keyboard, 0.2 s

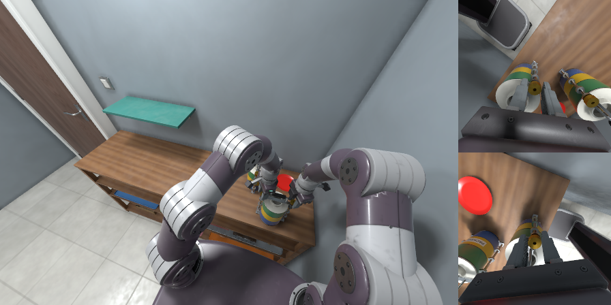R 296 660 328, 0 100 1, 18 1 -98, 30. L 160 658 369, 0 100 0, -18 0 98, 30. Base. Camera 866, 0 71 70, 100 0 0

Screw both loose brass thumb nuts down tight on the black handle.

R> q1 x15 L> r1 w1 q1 x15
